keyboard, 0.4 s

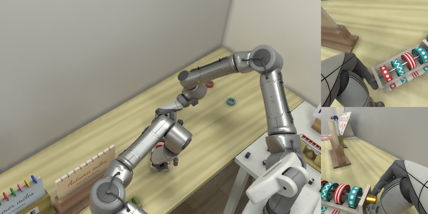R 93 1268 1073, -12 82 -57, -99 -9 8, 8, tips 16 33 134, 17 65 135, 7 49 68, -11 46 60. L 117 1249 895, 41 90 16, 91 -41 -2, 16, tips 14 -25 134, 18 -68 134, 7 -47 80, -11 -44 71. Base. Camera 1321, 5 72 69, 100 -7 0

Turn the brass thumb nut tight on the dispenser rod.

R> w1 x8 L> d3 r20 w1 z6 index -1 -4 0
